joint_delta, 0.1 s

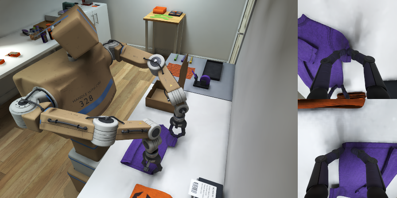R joints 85 -10 -119 51 -64 12 -27, 442 -71 18, 1 0 -100, -100 -2 -1, 17, tips 0 -17 146, 0 17 147. L joints 91 0 -125 49 -62 22 -34, 492 167 52, 0 0 -100, 100 2 0, 0, tips 0 7 146, 0 -9 147. Torso joints 511. Base. Camera 651 -564 947, -32 69 -64, 91 42 0

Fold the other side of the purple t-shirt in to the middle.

R497499498496502500498491t500505500i500495500 L500500500499500501500500t500476486i500535479 B500500500
